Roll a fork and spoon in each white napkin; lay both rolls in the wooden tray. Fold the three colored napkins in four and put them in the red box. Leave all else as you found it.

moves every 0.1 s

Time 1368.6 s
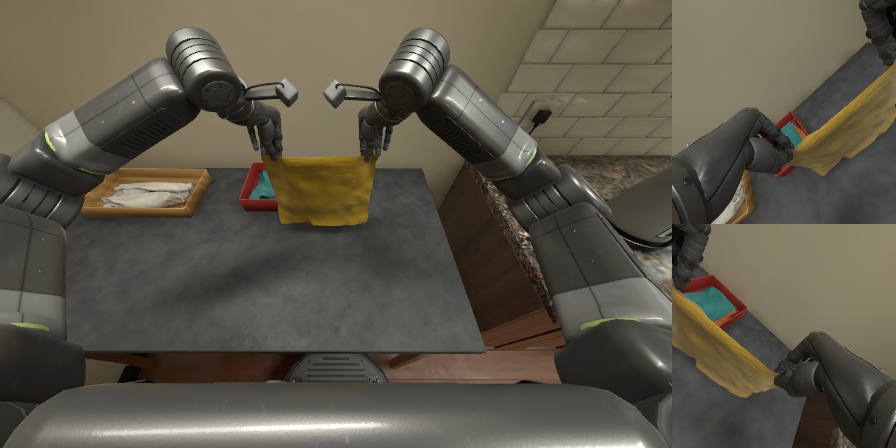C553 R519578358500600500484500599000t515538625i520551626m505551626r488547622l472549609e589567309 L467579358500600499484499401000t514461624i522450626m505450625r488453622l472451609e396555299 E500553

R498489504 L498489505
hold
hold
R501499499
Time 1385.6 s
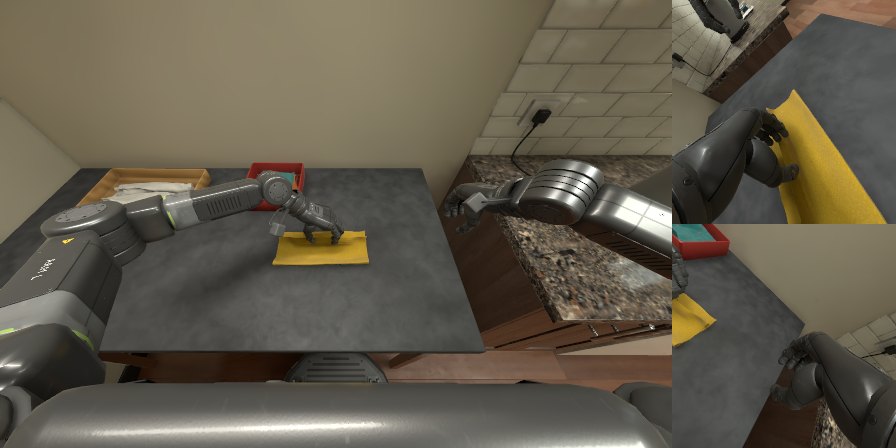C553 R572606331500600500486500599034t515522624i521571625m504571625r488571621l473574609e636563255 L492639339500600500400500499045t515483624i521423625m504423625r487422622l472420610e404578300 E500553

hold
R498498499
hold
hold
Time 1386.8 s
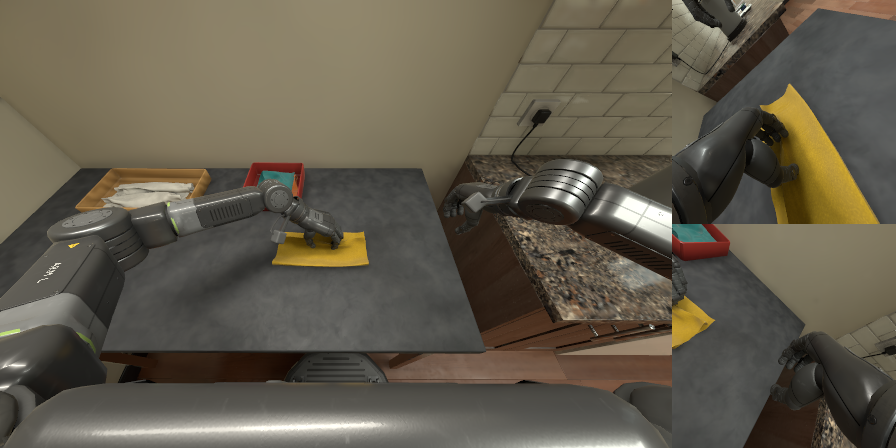C553 R572606331500600500486500599034t515522624i521571625m504571625r488571621l473574609e636563256 L492644338500600500400500499045t515483624i521423625m504423625r487422622l472420610e404580299 E500553

hold
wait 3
L499500500
L499501500
L499503499
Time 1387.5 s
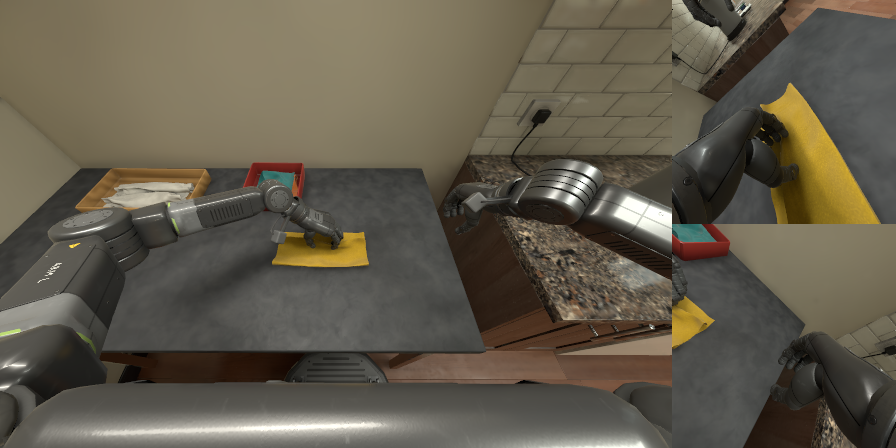C553 R572606331500600500486500599034t515522624i521571625m504571625r488571621l473574609e636563256 L492644338500600500400500499045t515483624i521423625m504423625r487422622l472420610e404580299 E500553

L499504499
Li500500501m500500501
L499502499
hold
L499503499
hold
Li500499500
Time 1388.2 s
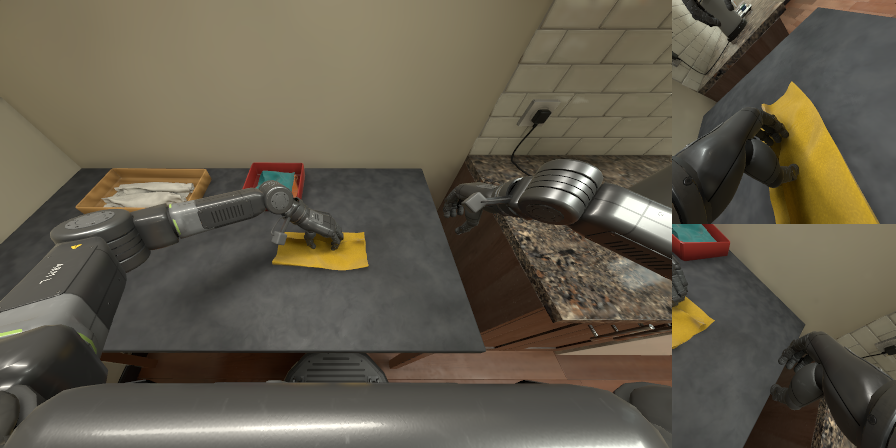C553 R572606331500600500486500599034t515522624i521571625m504571625r488571621l473574609e636563256 L492645338501600500400501499045t515483624i521424626m504424625r487422622l472420610e404581300 E500553

Lm500498501
Li500498500
L498503499
hold
L498504499500500500500
Lm500498501
Li499498499m500497501
hold
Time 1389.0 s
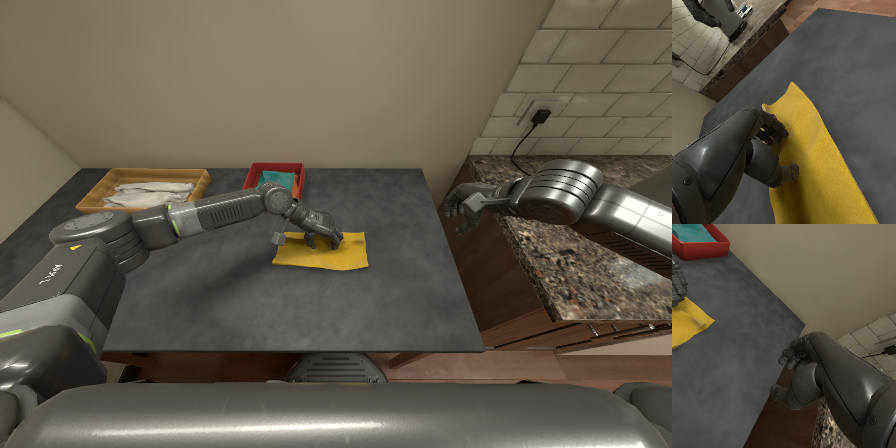C553 R572606331500600500486500599034t515522624i521571625m504571625r488571621l473574609e636563256 L492645338501600500400501499046t515483624i521422625m504423625r487422622l472420610e404581299 E500553

hold
Li500500501
Li501501501
hold
Lt500501501m500497501
hold
Li500501500
Lt499501500i500502500
Lt500495500i500506500m500504501r500505500l500503500
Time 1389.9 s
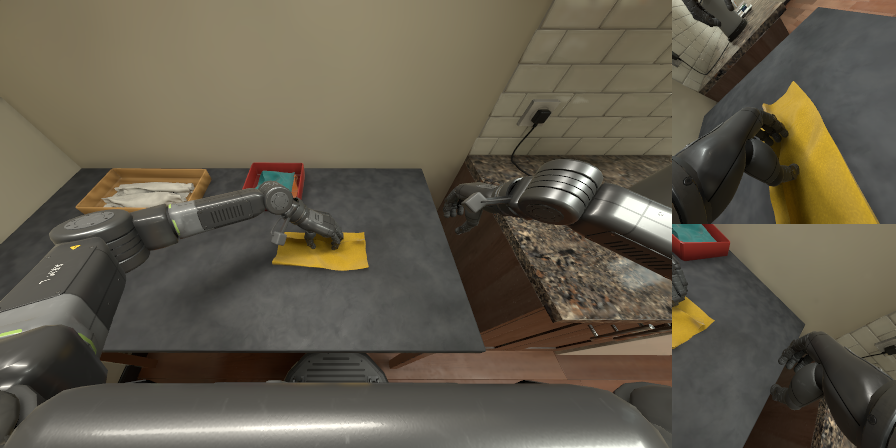C553 R572606331500600500486500599034t515522624i521571625m504571625r488571621l473574609e636563256 L492645338501600500400501499045t515483625i521423626m504423625r487422622l472420610e404581299 E500553

Lm500505500
L498503499t500494500i500506500m500505500r500505500
Lt500494500i500506500m500505500r500505500l500503500
L498504499i500506500m500505500r500505500
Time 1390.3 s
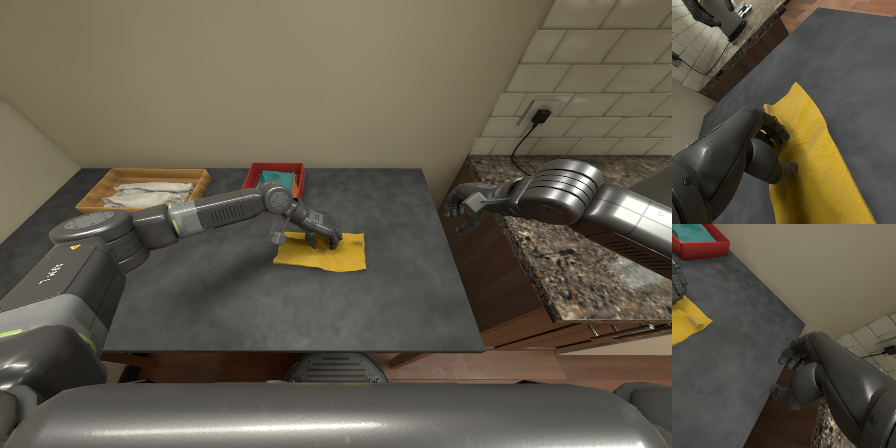C553 R572606331500600500486500599034t515522624i521571625m504571625r488571621l473574609e636563256 L492645338501600500400501499034t515478625i521429626m504430625r487430622l472425610e404581299 E500553

Lt500494499i500506499m500505500r500505500l500503500
Lt500493499i500507499m500505500r500505500l500504500
Li500506500m500505500r500505500
Lm500504500r500505500l500504500
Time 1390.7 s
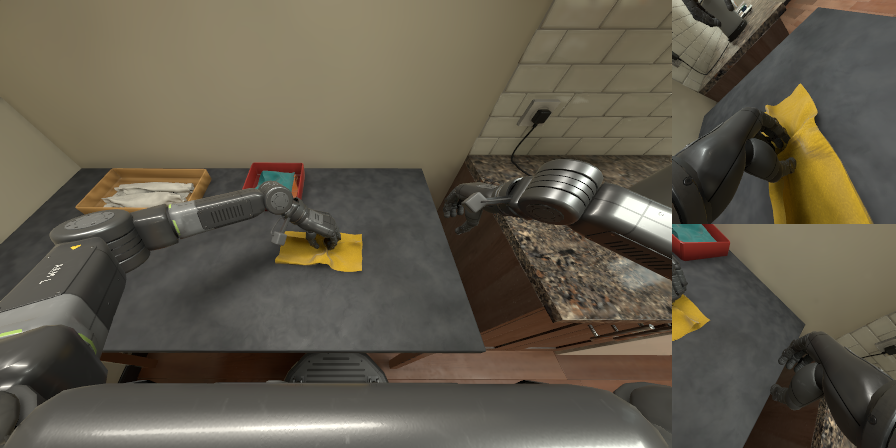C553 R572606331500600500486500599034t515522624i521571625m504571625r488571621l473574609e636563256 L492645338501600500400501499022t515473624i521435625m504436625r487436622l472429610e404581299 E500553

Lt500496500i500505500m500504500r500505500l500505500
Lt500496500i500506500m500504500r500505500l500505500
Lt500496500i500506500m500504500r500506500l500506499
Lt500496500i500506500m500504500r500506500l500506499
